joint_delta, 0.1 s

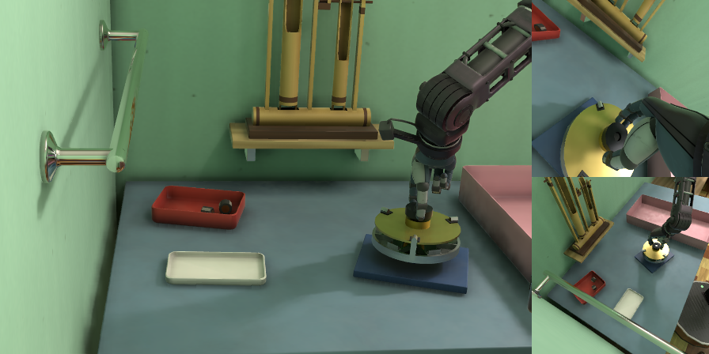R joints 129 49 -147 130 70 -74 136, 409 -252 901, -8 13 -99, 52 -84 -15, 45, tips 12 11 104, 20 68 105, 5 68 106, -8 34 50, -18 33 45. Torso joints 612. Base. Camera -119 772 1373, 59 -72 -36, -76 -64 4

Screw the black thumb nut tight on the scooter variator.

R498618525531391561192501t500500500i500500500m500500500r500500502l501499504 B500500500
